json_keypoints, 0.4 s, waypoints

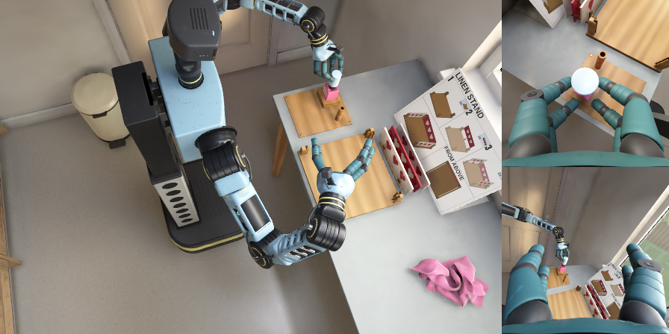R 347 -335 537, 54 84 -7, 78 -47 41, 112, tips 19 -66 131, 19 66 131, -19 66 131, -19 -66 131. L 563 80 162, 28 -51 -82, -88 -48 0, 31, tips 19 23 131, 19 -24 131, -19 -18 130, -19 18 130. Base. Camera -4 -662 1475, 12 34 -93, 95 -31 1
{"right": {"points": [282.6, -435.6, 545.5, 295.8, -304.1, 509.9, 398.7, -365.6, 564.3], "thumb": [18.6, -65.8, 131.2], "index": [18.6, 65.7, 131.2], "middle": [-18.6, 65.7, 131.2], "ring": [-18.6, -65.7, 131.2]}, "left": {"points": [528.8, 141.0, 260.0, 540.3, 68.0, 162.0, 584.7, 92.2, 162.3], "thumb": [18.6, 22.9, 131.0], "index": [18.6, -23.9, 131.3], "middle": [-18.6, -17.7, 129.9], "ring": [-18.6, 17.5, 129.9]}, "base": [0.0, 0.0, 0.000]}

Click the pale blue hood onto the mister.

{"right": {"points": [282.6, -435.6, 545.5, 295.7, -304.1, 510.0, 398.7, -365.6, 564.3]}, "left": {"points": [528.2, 141.1, 247.4, 547.2, 72.3, 149.6, 576.6, 88.3, 149.7], "thumb": [18.6, -8.8, 116.0], "index": [18.6, 21.6, 103.1], "middle": [-18.6, 18.8, 108.7], "ring": [-18.6, -19.0, 108.8]}, "base": [0.1, 0.0, 0.000]}
